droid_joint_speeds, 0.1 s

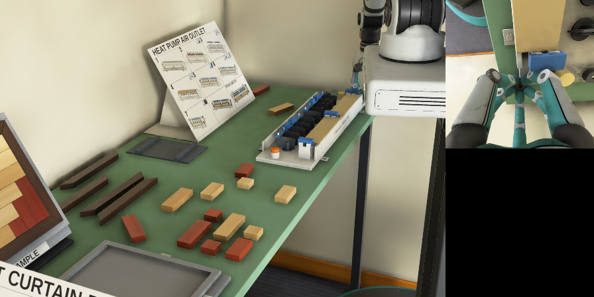R joints 82 46 105 0 28 -8, 134 -506 37, 0 -1 -100, 28 -96 1, 16, tips 0 -17 144, 17 -5 143, 7 14 143, -9 12 143, -15 -5 144. Torso joints 741. Base. Camera 221 1479 688, 18 -90 -40, -98 -19 -3

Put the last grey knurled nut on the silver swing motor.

[-0.04, -0.09, -0.06, 0.00, 0.15, 0.04, 0.88, 0.000, 0.010, 0.000, 0.000, 0.000, 0.000, 0.000, 0.000, 0.000, 0.000, 0.000, 0.000, 0.000, 0.000, 0.000, 0.000, 0.000, 0.000, 0.00]
